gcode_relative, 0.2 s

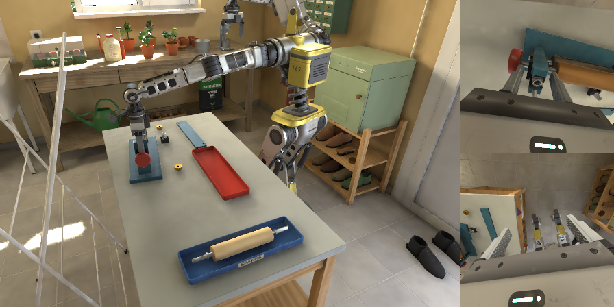R 436 31 412, 0 0 -100, 0 -100 0, 110. L 97 781 142, 0 0 -100, 91 -41 0, 51. Base. Camera -916 1178 720, 66 -55 -51, -64 -77 0

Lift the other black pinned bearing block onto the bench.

T2 G91 G1 X0.2 Y-0.3 Z-7.1
